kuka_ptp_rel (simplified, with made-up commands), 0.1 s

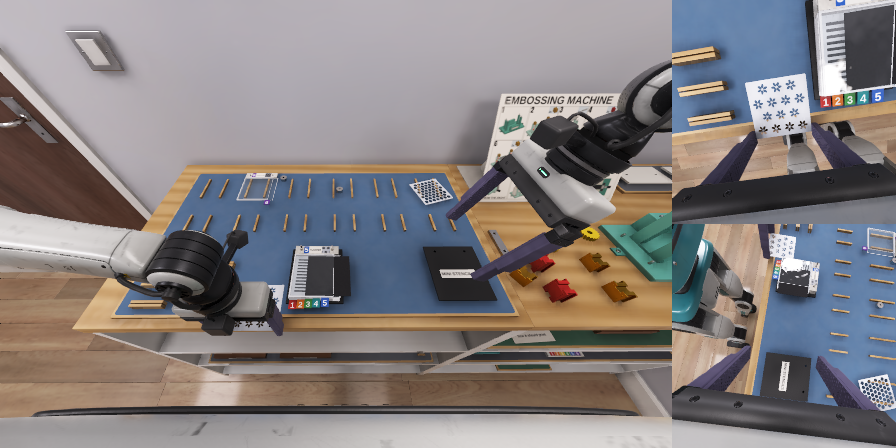R joints 101 72 -92 119 -69 81 -43, 381 -236 1027, 0 34 -94, 100 0 0, 120. L joints 89 49 -111 138 -106 76 92, 277 170 868, -1 0 -100, 0 -100 0, 99. Torso joints 390. Base. Head 0 50. Camera 147 0 1354, 64 0 -77, 0 -100 0

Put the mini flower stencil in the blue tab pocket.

L: PTP_REL {A1 0.35, A2 0.11, A3 0.35, A4 0.20, A5 0.59, A6 0.26, A7 -0.06}
L: GRIP(95.5)
